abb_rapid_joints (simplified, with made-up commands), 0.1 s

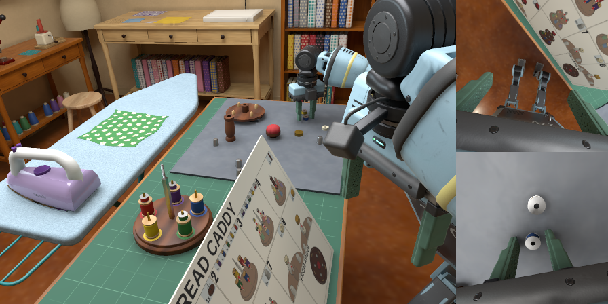R joints -46 36 93 98 81 -102 -131, 10 -713 21, 0 0 -100, -99 10 0, 38. L joints 144 18 -64 102 -59 114 -83, 362 53 299, 0 0 -100, 0 -100 0, 110. Torso joints 355. Base. Camera 618 301 592, -25 -82 -52, -94 33 -7
T_ROB_R: MoveAbsJ [-46.0,36.0,92.9,98.1,80.6,-102.0,-131.5], v10, fine, tool0;
T_ROB_R: g_MoveTo 38.0;
T_ROB_L: MoveAbsJ [143.7,17.8,-64.4,102.2,-58.9,114.5,-83.4], v10, fine, tool0;
T_ROB_L: g_MoveTo 110.0;
Set_torso [355.4];
Set_base [0.0,0.0,0.0];

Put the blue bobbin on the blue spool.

T_ROB_R: g_MoveTo 16.0;
Set_base [-0.1,0.0,0.0];
